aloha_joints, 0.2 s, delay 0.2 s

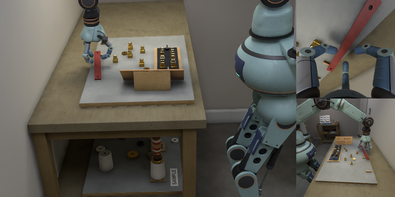R joints -1 57 60 -3 58 -4, 656 5 48, 1 -5 -100, 99 12 1, 45, tips 0 -31 132, 26 15 133, -26 15 133. Torso joints 316. Base. Camera 390 1538 722, 4 -87 -49, -100 -2 -4
[-0.025, 0.997, 1.047, -0.057, 1.006, -0.068, 0.31, 0.000, -0.031, 0.132, 0.026, 0.015, 0.133, -0.026, 0.015, 0.133, 0.316, 0.000, 0.000, 0.000]

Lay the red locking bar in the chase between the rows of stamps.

[-0.024, 1.032, 1.047, -0.058, 0.970, -0.066, 0.32, 0.000, -0.030, 0.132, 0.026, 0.015, 0.133, -0.026, 0.015, 0.133, 0.316, 0.000, 0.000, 0.000]
